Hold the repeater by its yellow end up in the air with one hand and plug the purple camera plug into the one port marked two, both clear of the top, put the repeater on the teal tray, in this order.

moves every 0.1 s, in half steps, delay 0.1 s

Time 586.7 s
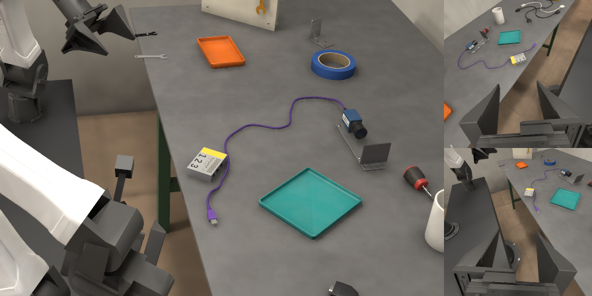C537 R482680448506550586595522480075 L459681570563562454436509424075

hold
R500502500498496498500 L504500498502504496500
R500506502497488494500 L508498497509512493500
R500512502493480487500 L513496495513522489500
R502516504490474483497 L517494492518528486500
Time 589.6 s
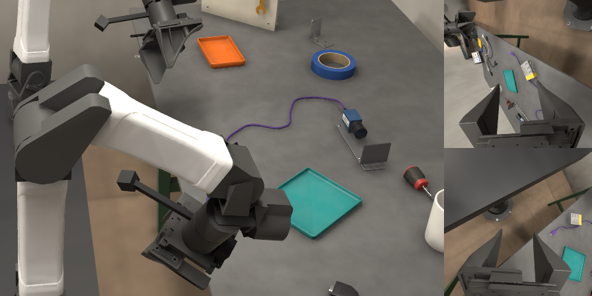C537 R489696453462582544539471587063 L483691559536563431473578557075

R515510508497468488500 L521512492512532477500
R515512510499468488500 L521512492513534475500
R515510510499468488500 L521514494511532475500
R515510510499466488500 L521514494510532477500
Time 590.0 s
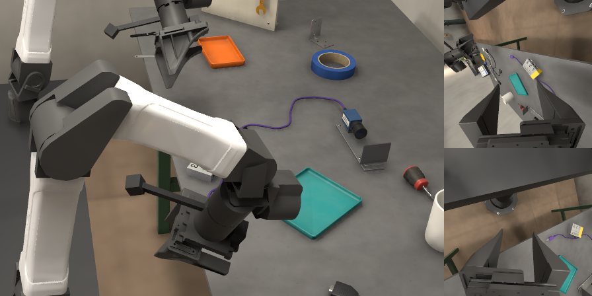C537 R492698454461585535516469594060 L487693558531563429500575566075

R517510512499466488500 L521514492510532477500
R515512512499466490497 L523514490511534475500
R515512512497466490500 L523518490509534475500
R517512514497468490500 L523520492509532475500
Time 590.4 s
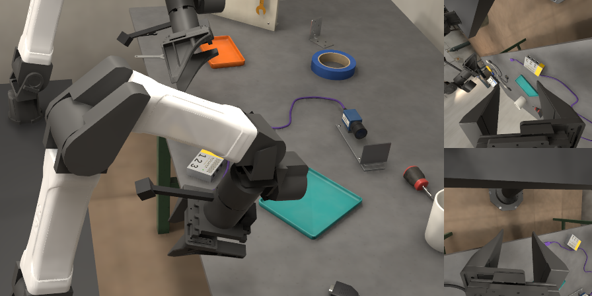C537 R495700456461588525492470595057 L491696556525563427527568568075

R516512516499468490500 L521520492509532477500
R516514516501466490500 L521518490509534475500
R516514516499466490500 L523520490509534475500
R516512518499466490497 L521520490507532475500
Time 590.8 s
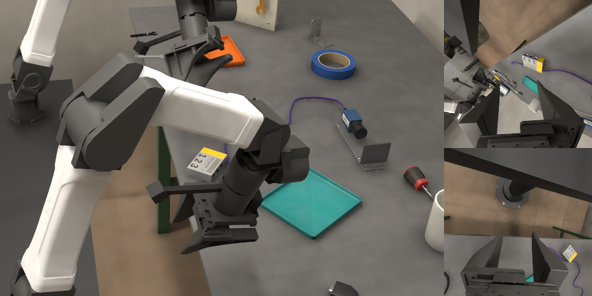C537 R498702459462591517470471591057 L495699554519563425552558562075

R514512520499466490500 L521522490507532475500
R514514520499466492496 L521524490507534475500
R514516520499466492500 L521524490505534474500
R514516522499466492500 L521526488505532474500
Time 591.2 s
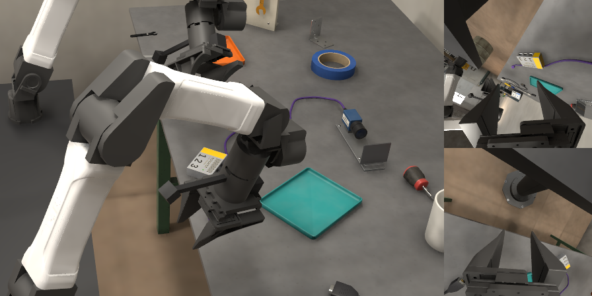C537 R501704463465594508448474581053 L500703552514563424574544550075

R514516524499466492500 L519526488505532474500
R515516526499466492500 L519526488505534474500
R513516526499466492500 L519526488503534474500
R513516526499464492497 L519526488503534474500
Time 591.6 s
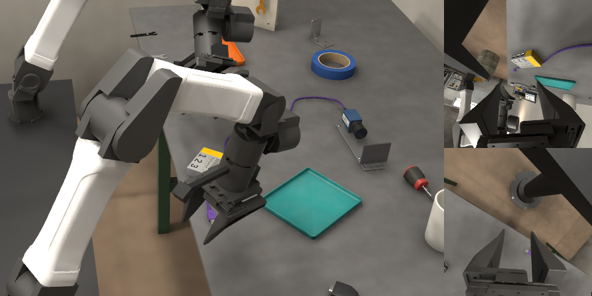C537 R504707468470595500430478567053 L503708550508563423590529533075

R513516528499464494500 L517528488503532474500
R513516528499466494500 L518528486503532474500
R511518527499466494500 L516528486501534474500
R511518529499466494500 L516530486501534474500
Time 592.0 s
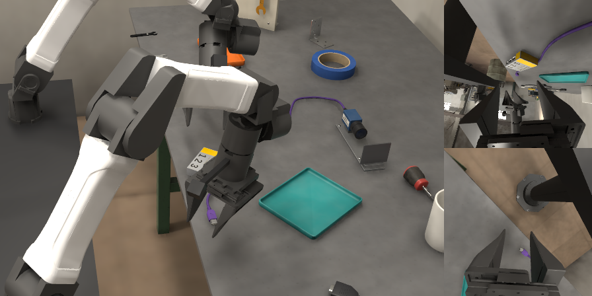C537 R506710473475597493415482549050 L507713547502563423599511512075

R509516527499468494500 L513528489500530478500
R508514523499474494500 L511524489502524482500
R504508515498482496497 L509516493501516486500
R503506508498492498497
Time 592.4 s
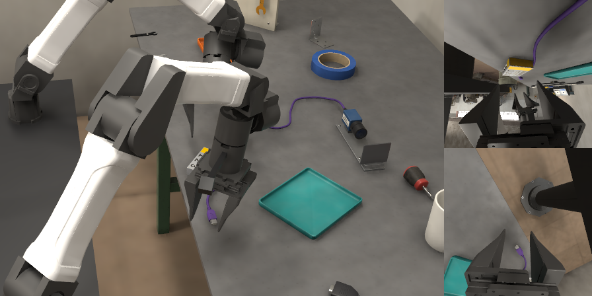C537 R508713477481597489407485534047 L509717545498564423600498496075

L500506500500504498500
R502502500500498500500
hold
hold
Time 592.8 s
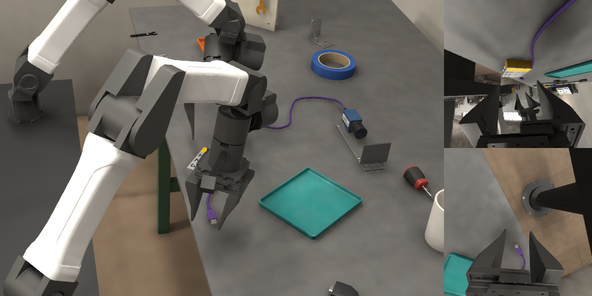C537 R508713478481598489407486532047 L509718545498564423600497494075

L501514494500500502500
L499528490498500502500
L499538490
L497540490
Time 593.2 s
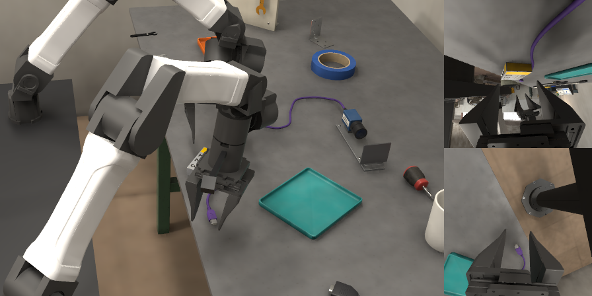C537 R508713478481598489406486532047 L509722544497563422600497494075

L499534492
L499524494
L496512500498498500500
L489506505498496500497
